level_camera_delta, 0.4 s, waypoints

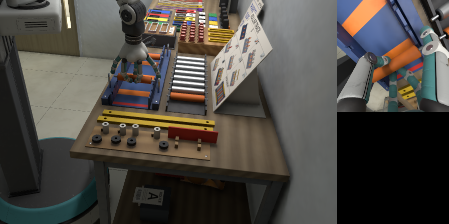R -97 551 1028, 1 100 7, -10 7 -99, 24, tips 0 -22 146, 89 -29 145, 10 16 145, -11 16 145, -89 -29 145. Base. Camera 1425, 3 56 83, 100 -6 0

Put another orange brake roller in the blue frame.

R501508500500500500485t500521488i500500500m498483492r502483492l500500500 B500500500
